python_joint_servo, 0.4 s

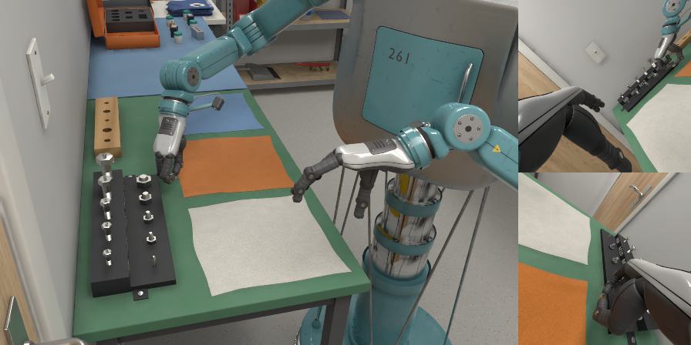R joints -8 51 1 105 60 -52 -18, 400 -384 845, 0 0 -100, 90 43 0, 2, tips 18 34 106, 18 58 108, 6 44 64. L joints 23 27 -47 131 12 -61 24, 407 9 983, 32 -27 -91, -69 59 -42, 96, tips 15 12 123, 21 -106 124, 4 -106 125. Torso joints 364. Base. Camera 971 323 1430, -66 -54 -53, -65 76 4
right.servo_j([-0.138, 0.890, 0.010, 1.836, 1.049, -0.905, -0.315])
right.gripper.move(0.002)
right.move_thumb(0.018, 0.034, 0.106)
right.move_index(0.018, 0.058, 0.108)
right.move_middle(0.006, 0.044, 0.064)
left.servo_j([0.394, 0.465, -0.818, 2.283, 0.216, -1.065, 0.413])
left.gripper.move(0.096)
left.move_thumb(0.015, 0.012, 0.123)
left.move_index(0.021, -0.106, 0.124)
left.move_middle(0.004, -0.106, 0.125)
torso.move(0.364)
base.move(0.000, 0.000, 0.000)

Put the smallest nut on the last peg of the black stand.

right.servo_j([-0.015, 0.875, -0.054, 1.859, 0.995, -0.986, -0.230])
right.gripper.move(0.000)
right.move_thumb(0.018, 0.036, 0.105)
right.move_index(0.019, 0.055, 0.106)
